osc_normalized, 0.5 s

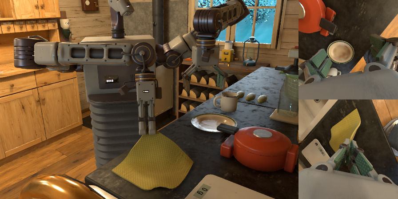R 583 77 1023, 32 -2 -95, -94 7 -32, 3. L 457 296 1106, 0 0 -100, 0 -100 0, 112. Camera 1309 7 1383, -94 10 -34, 12 99 -3

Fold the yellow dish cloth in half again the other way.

[-0.152, 0.007, -0.138, -0.012, -0.129, -0.005, 1.00, 0.001, 0.001, -0.001, 0.000, 0.000, 0.000, -1.00]
